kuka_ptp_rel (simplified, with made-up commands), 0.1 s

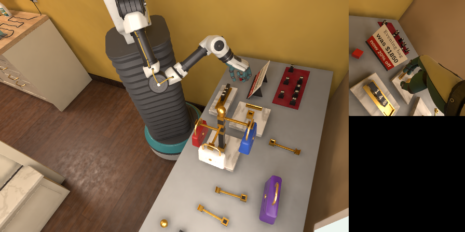R joints -4 28 118 4 -83 27, 405 -392 169, -6 -15 -99, 94 -34 -1, 27, tips 15 26 124, 23 68 126, 6 68 125, -10 40 66, -21 39 60. Torso joints 457. Base. Camera 77 -1087 930, -3 61 -79, 96 -21 -19

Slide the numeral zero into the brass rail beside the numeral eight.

PTP_REL {A1 2.35, A2 0.15, A3 -1.41, A4 1.79, A5 -0.85, A6 -3.50}
GRIP(26.9)
